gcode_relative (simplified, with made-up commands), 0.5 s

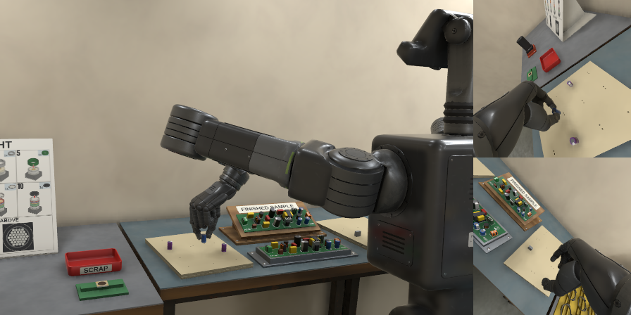R 445 -242 944, 0 0 -100, 97 25 0, 24, tips 15 19 124, 15 74 125, 6 43 74, -10 40 66, -21 39 59. L 493 312 867, 0 0 -100, 8 -100 0, 1, tips 16 -36 124, 16 -58 126, 7 -45 62, -10 -43 56, -22 -42 51. Camera -658 727 1301, 90 -38 -19, -38 -92 6

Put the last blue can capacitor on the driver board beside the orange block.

T1 G91 G1 X0.0 Y-0.5 Z-0.1 A0.0 B0.0 C0.0 S24.5
T2 G91 G1 X-5.4 Y-104.8 Z26.6 A0.8 B-0.1 C-28.0 S0.6
T2 M100 (thumb) 0.0 -2.3 -0.9
T2 M100 (index) 0.1 2.1 -1.1
